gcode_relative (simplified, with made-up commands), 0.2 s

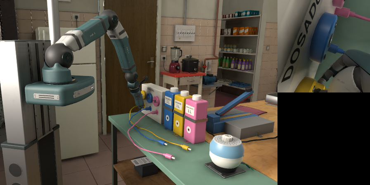R 299 550 68, -6 81 -58, 33 -53 -78, 4, tips 18 34 123, 17 60 126, 7 45 63. Base. Camera 606 -913 488, -21 95 -22, 98 22 1

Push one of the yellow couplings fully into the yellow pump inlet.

G91 G1 X0.3 Y0.4 Z0.4 A0.0 B0.0 C0.0 S0.0
M100 (thumb) -2.9 -16.6 7.1
M100 (index) -2.2 19.4 9.7
